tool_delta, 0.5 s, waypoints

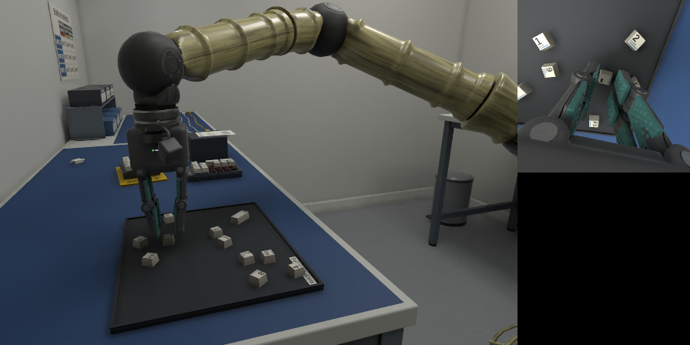R -146 225 505, 1 100 0, -99 1 -17, 24. Camera 1129, 0 28 96, 100 1 0

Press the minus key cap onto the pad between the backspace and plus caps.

R505501502500500499500
